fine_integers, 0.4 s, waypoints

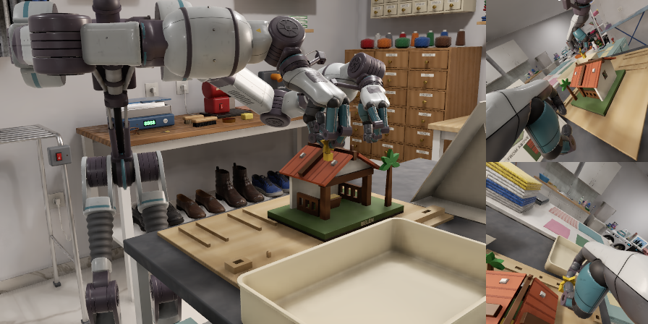R 666 409 188, 7 3 -100, 97 22 8, 0, tips 24 45 133, 28 66 136, 9 55 79. L 421 655 132, 25 -7 -96, -94 22 -26, 13, tips 24 -35 133, 26 -82 135, 8 -55 93. Camera 1518 12 396, -94 24 -24, 26 97 -3
66623,40922,18791,19369,24205,997,0,2388,4510,13280,2758,6635,13550,902,5536,7882,42075,65489,13189,-18447,23232,-3195,1294,2391,-3467,13334,2571,-8152,13543,833,-5451,9252

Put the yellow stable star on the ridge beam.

63167,47609,21704,19297,24129,1067,0,2426,5074,13062,2838,6063,13174,903,5538,7871,42060,65485,13193,-18441,23225,-3220,1261,2401,-3424,13352,2531,-8093,13540,889,-5397,9237
